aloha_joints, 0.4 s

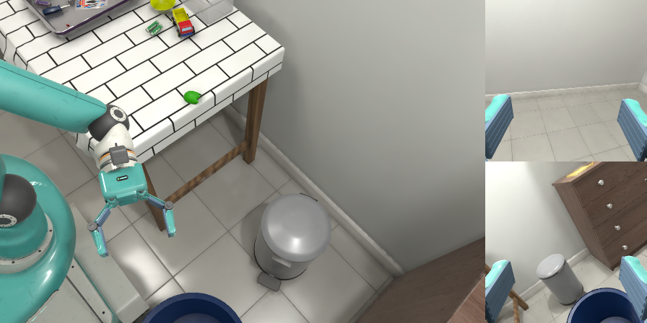R joints 12 27 120 86 65 54, 504 -78 875, 36 93 -7, 83 -36 -42, 96. L joints 60 -20 136 84 76 54, 370 349 1008, 93 -37 -7, -36 -93 12, 96. Torso joints 340. Camera 578 347 1600, -32 34 -88, 66 75 5
[1.054, -0.353, 2.367, 1.473, 1.323, 0.945, 1.00, 0.218, 0.465, 2.097, 1.498, 1.142, 0.936, 1.00, 0.340]

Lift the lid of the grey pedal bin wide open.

[1.047, -0.364, 2.355, 1.470, 1.319, 0.969, 1.00, 0.214, 0.451, 2.096, 1.494, 1.141, 0.953, 1.00, 0.297]
